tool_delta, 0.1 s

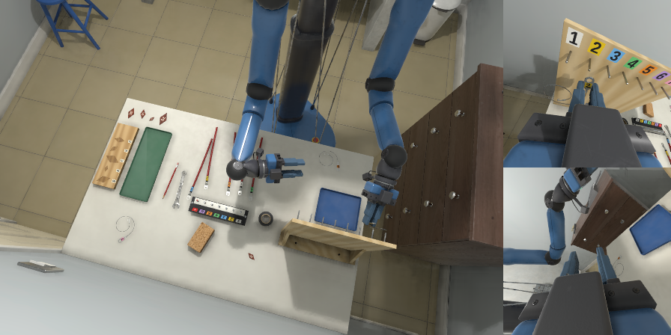R 171 1023 314, 99 14 7, -6 77 -63, 36. L 387 1000 123, -29 41 -86, -95 -20 23, 14. Base. Camera 2101, 0 96 29, 100 0 0

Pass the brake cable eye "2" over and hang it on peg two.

R500500500 L502499503500501500494 B500500500
